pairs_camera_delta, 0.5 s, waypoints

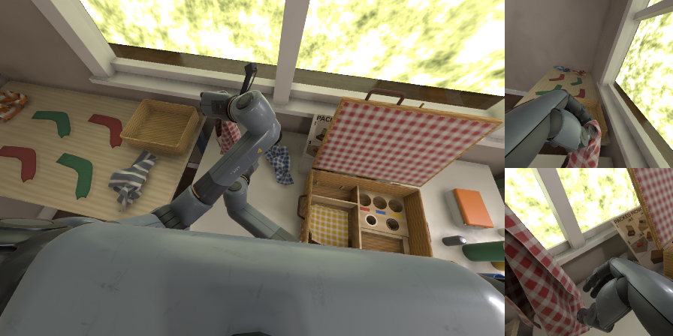R -50 -56 752, -42 -40 81, 86 -45 23, 28, tips 16 25 124, 26 70 125, 6 69 125, -13 40 67. L -103 -216 578, -1 -41 91, 100 -1 0, 0, tips 17 -48 120, 24 -58 125, 6 -48 121, -14 -43 56. Base. Head 6 63. Camera 1602, 0 -45 -89

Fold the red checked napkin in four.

R: position x=+0 y=+0 z=+0 grip=+1 thumb thumb_x=+0 thumb_y=+0 thumb_z=+0 index index_x=+0 index_y=+1 index_z=+0 middle middle_x=+0 middle_y=+0 middle_z=+0 ring ring_x=+0 ring_y=+0 ring_z=-1 | L: position x=-1 y=+0 z=-1 rotation rx=+0.1 ry=-0.3 rz=-0.5 thumb thumb_x=+4 thumb_y=-24 thumb_z=-13 index index_x=-2 index_y=+20 index_z=-8 middle middle_x=+0 middle_y=+9 middle_z=-6 ring ring_x=+0 ring_y=+0 ring_z=+1 | base forward=+0 left=+0 turn_left=+0.0
